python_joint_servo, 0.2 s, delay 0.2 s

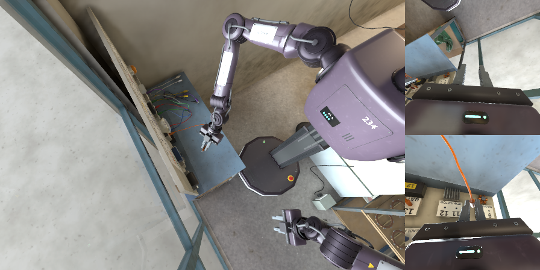R joints 50 67 -97 104 -11 -23 80, 476 -251 146, 53 22 -82, -38 92 0, 11. L joints 62 66 -76 127 -71 -24 115, 407 197 284, 26 -14 -96, 48 88 0, 30. Torso joints 936. Base. Camera 585 -15 1125, -13 -29 -95, -86 51 -4
right.servo_j([0.876, 1.177, -1.690, 1.821, -0.185, -0.402, 1.404])
right.gripper.move(0.011)
left.servo_j([1.082, 1.151, -1.333, 2.209, -1.232, -0.421, 2.000])
left.gripper.move(0.030)
torso.move(0.936)
base.move(0.000, 0.000, 0.000)

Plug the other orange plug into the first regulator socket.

right.servo_j([0.879, 0.979, -1.643, 1.595, -0.243, -0.588, 1.747])
right.gripper.move(0.000)
left.servo_j([1.081, 1.151, -1.334, 2.209, -1.230, -0.423, 1.999])
